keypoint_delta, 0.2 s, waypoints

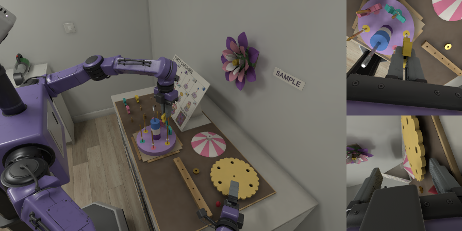R 212 686 384, 35 18 92, -6 98 -17, 94. L -33 532 679, 0 100 0, 77 0 -64, 11. Camera 755, 0 63 78, 100 1 0

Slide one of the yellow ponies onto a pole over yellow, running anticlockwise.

R500500501500499500500499499 L502530487493500507509501492
